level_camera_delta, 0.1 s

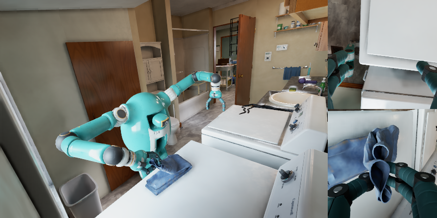R -90 479 583, 59 64 49, 50 -77 41, 0, tips 0 -9 143, 12 8 145, -12 8 145. L 357 433 1104, 0 100 1, 78 0 -63, 106, tips 0 62 146, 12 -61 147, -12 -61 147. Base. Camera 598, -4 34 94, 99 11 0

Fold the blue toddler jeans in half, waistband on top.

R494507495501500498500t500510495i500490496m500491496 L500500500500500500501t500500500i500500500m500500500 B500500500
